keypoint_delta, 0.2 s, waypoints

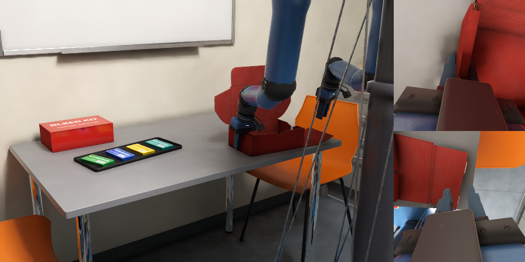R 540 432 1791, -12 97 21, 65 -8 75, 30. L 167 512 1615, -13 95 27, 90 0 44, 17. Base. Camera 1265, 0 27 96, 100 0 0

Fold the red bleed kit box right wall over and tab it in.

R515517505493498512503500501 L501506499494499500502499504 B500500500
